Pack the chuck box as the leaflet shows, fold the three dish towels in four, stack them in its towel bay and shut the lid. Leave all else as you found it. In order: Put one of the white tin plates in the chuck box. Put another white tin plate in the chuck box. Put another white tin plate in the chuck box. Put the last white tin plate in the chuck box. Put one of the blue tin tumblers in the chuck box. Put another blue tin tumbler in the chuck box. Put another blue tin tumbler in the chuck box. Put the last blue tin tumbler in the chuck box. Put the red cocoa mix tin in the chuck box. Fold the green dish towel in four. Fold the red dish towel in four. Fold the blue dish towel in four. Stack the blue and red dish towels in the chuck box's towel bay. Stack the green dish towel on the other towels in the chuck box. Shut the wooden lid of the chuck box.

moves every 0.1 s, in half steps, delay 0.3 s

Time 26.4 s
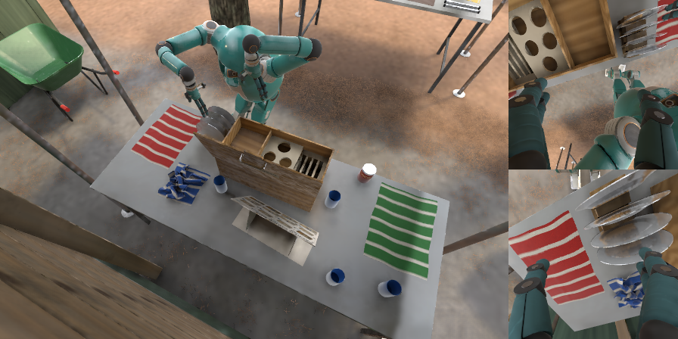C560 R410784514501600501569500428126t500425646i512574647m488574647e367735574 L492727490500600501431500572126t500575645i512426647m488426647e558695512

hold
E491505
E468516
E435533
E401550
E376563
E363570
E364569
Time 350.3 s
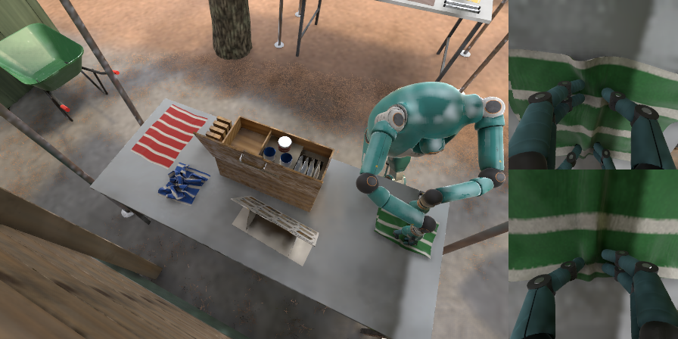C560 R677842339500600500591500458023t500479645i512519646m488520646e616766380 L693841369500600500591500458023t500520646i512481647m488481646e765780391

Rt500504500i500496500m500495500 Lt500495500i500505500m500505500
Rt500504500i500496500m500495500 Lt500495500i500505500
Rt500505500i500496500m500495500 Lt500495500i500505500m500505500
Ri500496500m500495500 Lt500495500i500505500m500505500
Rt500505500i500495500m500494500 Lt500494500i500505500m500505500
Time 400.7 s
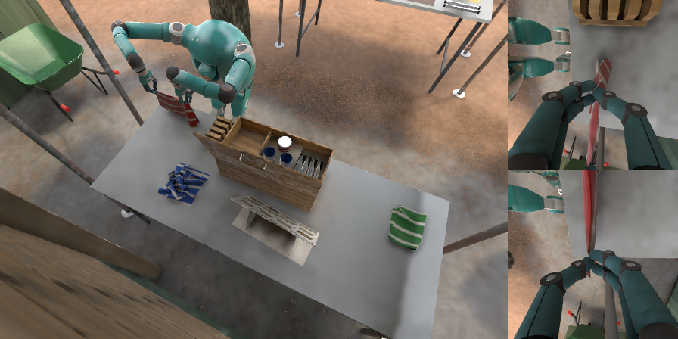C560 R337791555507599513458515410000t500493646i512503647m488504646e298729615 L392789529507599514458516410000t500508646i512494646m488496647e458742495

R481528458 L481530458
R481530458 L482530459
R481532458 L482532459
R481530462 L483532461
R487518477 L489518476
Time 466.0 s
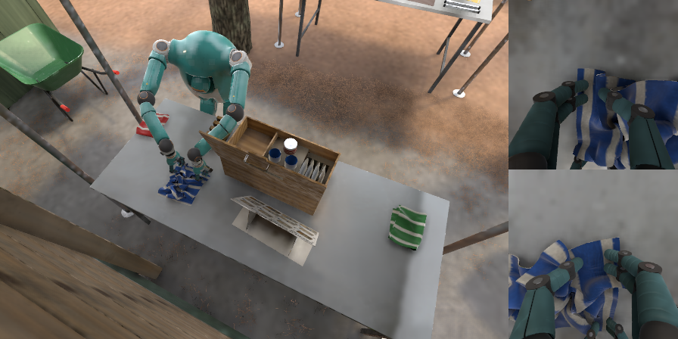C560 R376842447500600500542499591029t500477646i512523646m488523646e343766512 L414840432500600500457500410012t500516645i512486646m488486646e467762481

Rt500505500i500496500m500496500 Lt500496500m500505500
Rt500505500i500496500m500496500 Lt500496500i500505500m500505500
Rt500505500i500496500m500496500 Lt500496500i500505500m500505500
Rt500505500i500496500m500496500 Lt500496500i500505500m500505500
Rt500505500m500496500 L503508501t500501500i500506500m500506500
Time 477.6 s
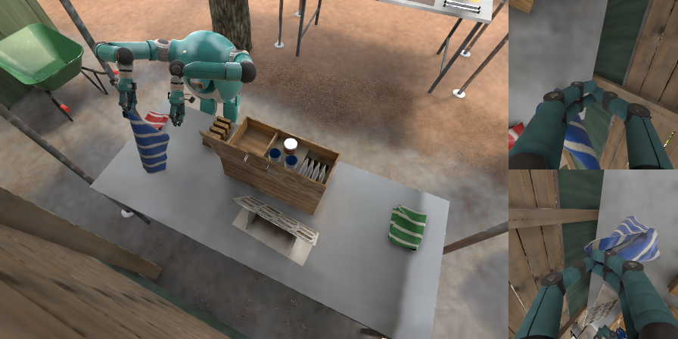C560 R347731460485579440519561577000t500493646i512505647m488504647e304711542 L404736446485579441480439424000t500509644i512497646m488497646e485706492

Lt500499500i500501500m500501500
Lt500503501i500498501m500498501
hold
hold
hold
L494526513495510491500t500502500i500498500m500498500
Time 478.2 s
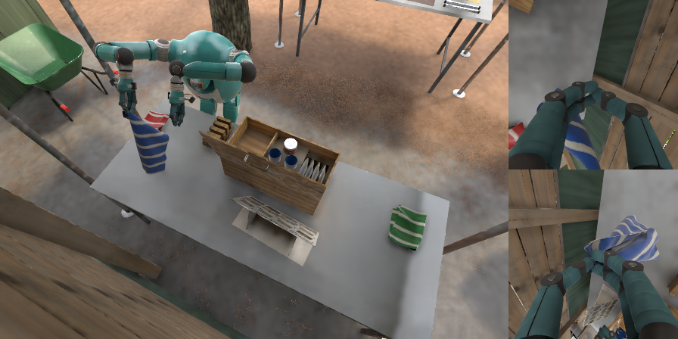C560 R347731460485579440519561577000t500493646i512505647m488504647e304711542 L404736446485579441480439424000t500507644i512498646m488498646e485706492

L487552528487520481500t500508501i500490501m500490501
L483564534485526478500t500515502i500481501m500481501
L483562534486526480500t500516502i500480501m500480501
L485564533486526480500m500485500
L485564533486526480500t500506500
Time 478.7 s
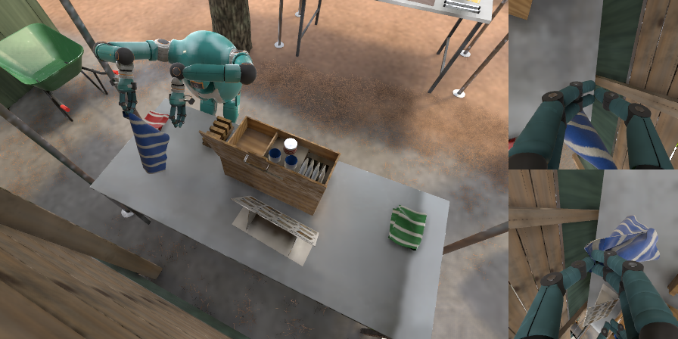C560 R347731460485579441519561577000t500493646i512505647m488504647e304711542 L402743450486577437468436430002t500512644i512493646m488493646e485707491

L484564532485526478500
L482562532484526478500e476510492
L483562534484526480500e474510493
L485562533486526480500e469514492
R500498500 L485564533486524480500e460518491
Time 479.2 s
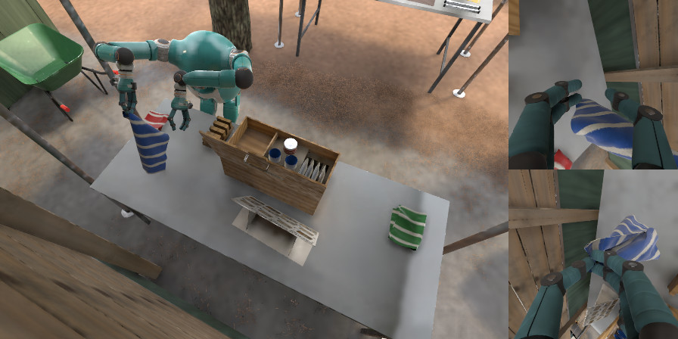C560 R347731460485579441519561577000t500493646i512505647m488504647e304711542 L398760458485570431440438450033t500526646i512475647m488475646e481712488

L482562532484524478500e456518491
L476558532484524478500e444516493
L470560534482522479500
L461556533480518480500
L457552533477518479500
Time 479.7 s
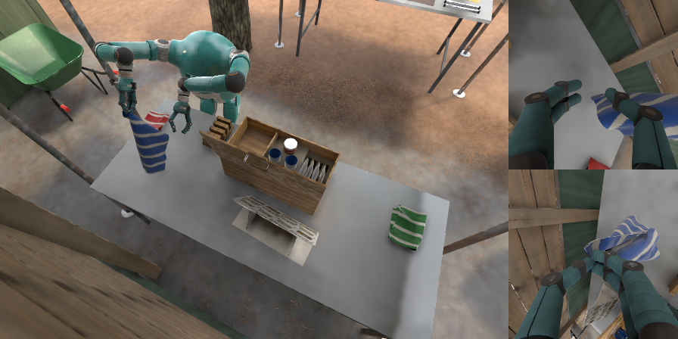C560 R347731460485579440519561577000t500493646i512505647m488504647e304711542 L393776466481563424419446475034t500526646i512475647m488475646e472715486

L452550532475516479500
L449548534474516482500
L448548532474516482500
L448548532473516480500e402528540
L448550532473514480500e399516554
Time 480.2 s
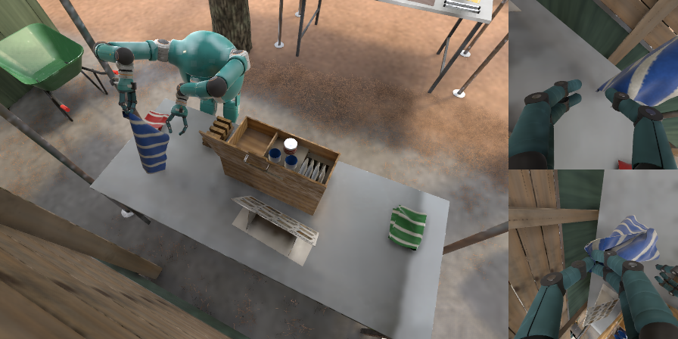C560 R347731460485579441519561577000t500493646i512505647m488504647e304711542 L381790475479550416408461500034t500526646i512475647m488475646e449723487

L448548532473514480500e402516564
L448550526475514479500e409522570
L445550518475514479500e419532570
L440552499474512482500e435550560
L441548483475508484500e453560547
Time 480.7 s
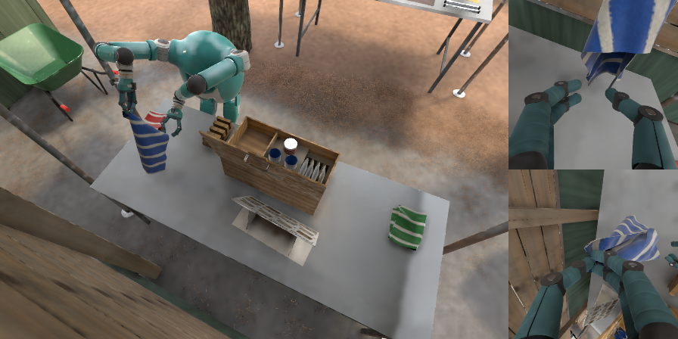C560 R347731460485579441519561577000t500493646i512505647m488504647e304711542 L367803483475532409404482521034t500526646i512475647m488475646e422730499

L463530486486504490500
L485508495
L500502500500502500500
hold
hold
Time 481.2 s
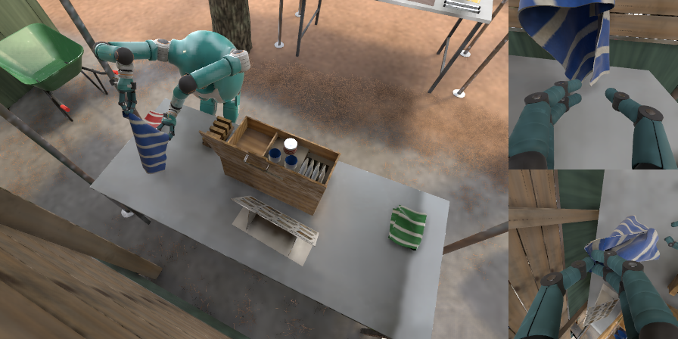C560 R346731460485579440519561577000t500493646i512505647m488504647e304711542 L353813482471518406404500529034t500526646i512475647m488475646e407742514

hold
hold
L495504481
L489508459498502501500
L488508451
L489508457498502501500
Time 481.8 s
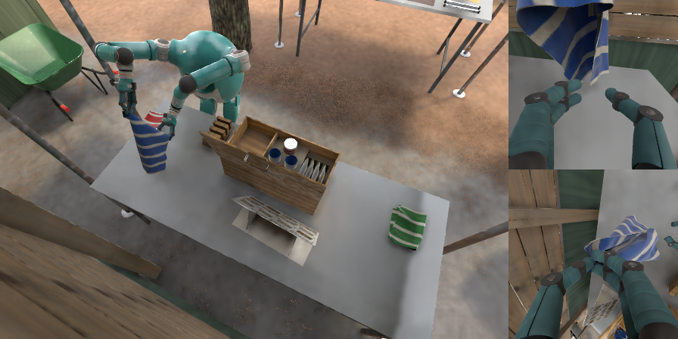C560 R347731460485579440519561577000t500493646i512505647m488504647e304711542 L353813482471518406405500530034t500526646i512475647m488475646e407742513

L489506464498502501500
L488504468498504501500
L487502471
L487502471
L487504471498502501500
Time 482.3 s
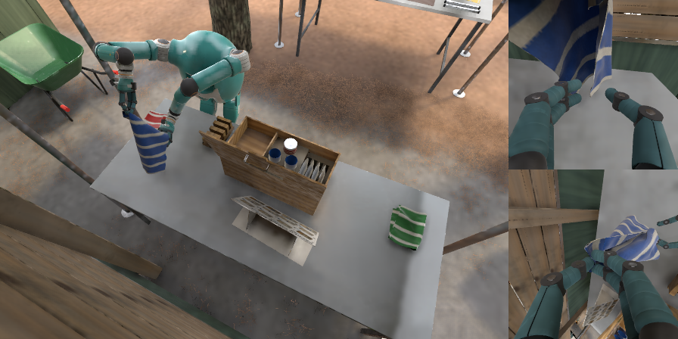C560 R347731460485579441519561577000t500493646i512505647m488504647e304711542 L350815471469516406405500531034t500526646i512475647m488475646e408745511

L488502473
L493502486
hold
L500500500
hold
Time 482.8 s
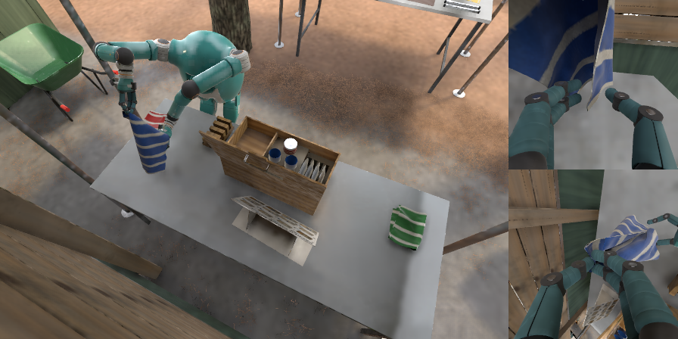C560 R347731460485579440519561577000t500493646i512505647m488504647e304711542 L347815463468514406405500533034t500526646i512475647m488475646e409747510

Lt500495500i500505500m500504500
L497496497m500505500
L495492493t500495500i500506500
L495490491t500495500i500506500m500505500
L495492491t500495500i500506500m500505500
Lt500495500i500506500m500505500
